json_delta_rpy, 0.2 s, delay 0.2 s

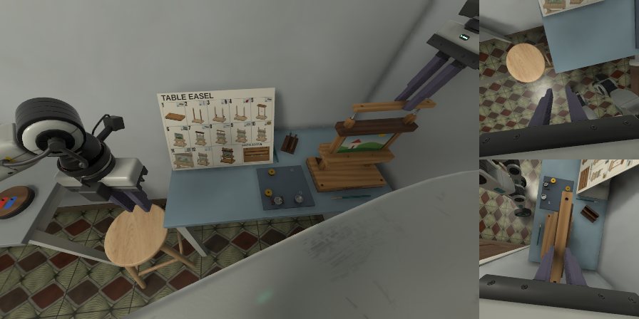R 351 -605 1055, 6 20 -98, 96 -30 0, 23. L 401 130 927, 0 0 -100, -38 -92 0, 30. Base. Head -23 53. Camera 139 -29 1351, 56 -24 -80, -39 -92 0

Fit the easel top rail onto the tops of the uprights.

{"right": {"position": {"x": 0.2, "y": -0.1, "z": -6.0}, "grip": 0.01}}
